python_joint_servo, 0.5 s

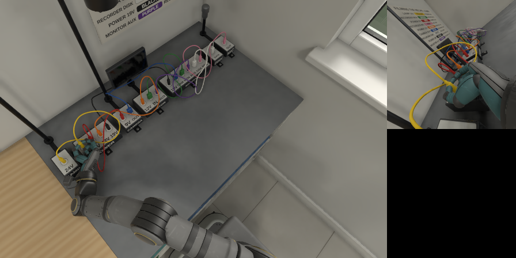R joints -18 74 12 61 62 -73 49, 703 110 863, 100 1 -1, 1 -100 -8, 0, tips 15 30 90, 16 47 92, 5 38 53. Torso joints 493. Base. Camera 218 87 1655, 29 -34 -90, -70 -71 5
arm.servo_j([-0.322, 1.298, 0.206, 1.073, 1.074, -1.281, 0.857])
arm.gripper.move(0.000)
arm.move_thumb(0.015, 0.030, 0.090)
arm.move_index(0.016, 0.047, 0.092)
arm.move_middle(0.005, 0.038, 0.053)
torso.move(0.493)
base.move(0.000, 0.000, 0.000)

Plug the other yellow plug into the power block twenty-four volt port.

arm.servo_j([-0.296, 1.262, 0.255, 1.094, 1.159, -1.216, 0.687])
arm.move_thumb(0.018, 0.052, 0.075)
arm.move_index(0.020, 0.026, 0.075)
